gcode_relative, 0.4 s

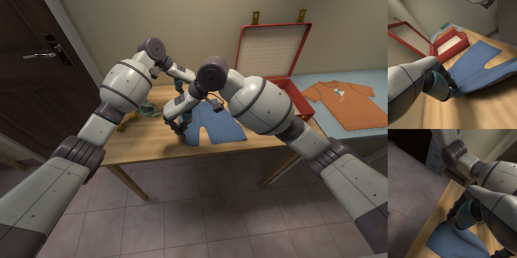R 571 10 106, 0 -1 -100, -1 100 -1, 0, tips 19 49 153, 31 63 155, 4 61 154. L 788 -37 73, -1 -5 -100, -1 100 -5, 0, tips 21 -46 154, 30 -64 155, 5 -61 154. Base. Head -6 54. Camera 210 -8 599, 59 -6 -81, -10 -99 0

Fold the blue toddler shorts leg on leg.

T1 G91 G1 X0.1 Y-3.0 Z2.0
T2 G91 G1 X-0.1 Y-1.1 Z1.0
